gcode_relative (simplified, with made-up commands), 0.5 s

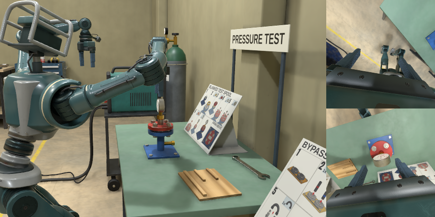R 474 -214 280, 0 0 -100, 50 86 1, 80. L 391 284 378, 0 0 -100, 0 -100 0, 110. Base. Camera -413 -1280 499, 64 74 -21, 76 -65 0

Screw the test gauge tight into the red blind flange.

T1 G91 G1 X-122.4 Y10.6 Z-0.9
